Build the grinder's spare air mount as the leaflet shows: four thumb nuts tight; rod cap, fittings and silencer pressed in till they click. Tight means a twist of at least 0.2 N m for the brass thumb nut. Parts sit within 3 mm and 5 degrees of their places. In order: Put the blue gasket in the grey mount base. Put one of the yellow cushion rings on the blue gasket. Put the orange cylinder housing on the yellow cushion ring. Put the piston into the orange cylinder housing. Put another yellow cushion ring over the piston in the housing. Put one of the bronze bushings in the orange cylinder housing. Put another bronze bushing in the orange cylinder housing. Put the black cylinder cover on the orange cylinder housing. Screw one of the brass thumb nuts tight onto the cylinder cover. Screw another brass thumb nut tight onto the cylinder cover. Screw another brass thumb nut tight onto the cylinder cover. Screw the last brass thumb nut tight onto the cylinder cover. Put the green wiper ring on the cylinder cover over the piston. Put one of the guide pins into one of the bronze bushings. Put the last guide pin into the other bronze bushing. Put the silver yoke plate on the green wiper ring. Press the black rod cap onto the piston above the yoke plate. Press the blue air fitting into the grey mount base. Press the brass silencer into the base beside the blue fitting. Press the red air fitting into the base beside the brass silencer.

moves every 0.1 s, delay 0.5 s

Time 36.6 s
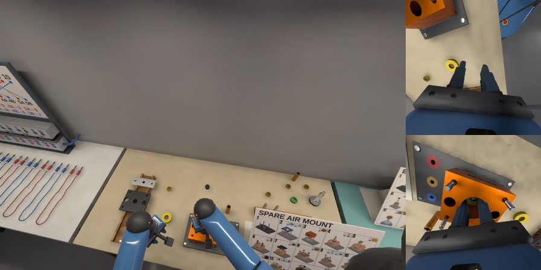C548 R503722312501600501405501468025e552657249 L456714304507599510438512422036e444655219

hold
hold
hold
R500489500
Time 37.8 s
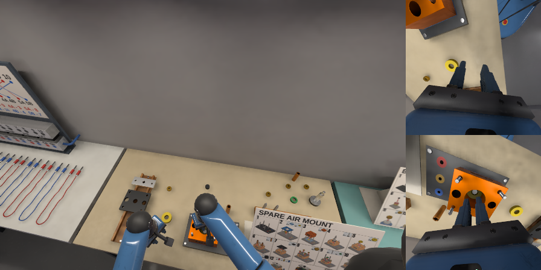C548 R504710313501600501405501468019e553657249 L456714305508599510438512422036e444655219

R550490519499500499500
R550493518
R551495518
R552497517
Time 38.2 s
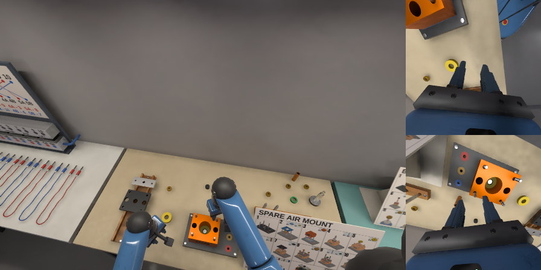C548 R520697320500600500405500468042e553657250 L456714305508599510438513422036e444655219

R553498516
R553499515
R553501514
R553502514
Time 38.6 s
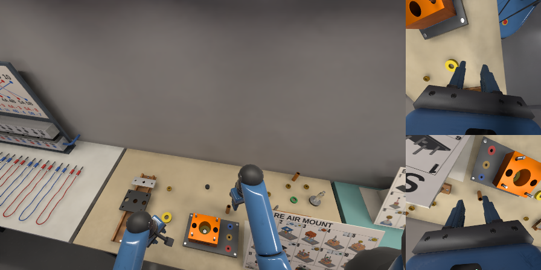C548 R542693328500600499405500468042e552657252 L456714305508599510438513422036e444655219

R553502513
R553503512
R554504512
R554505511
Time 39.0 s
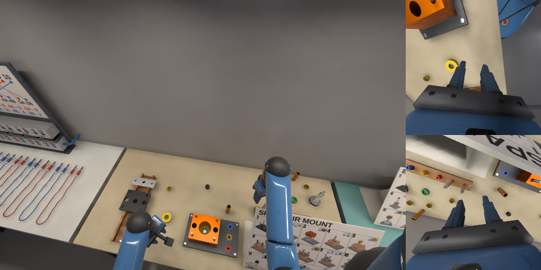C548 R565693335500600499405500468042e554656258 L456714305508599510438513422036e444655219

R554506510
R554506510
R554507509
R553508508
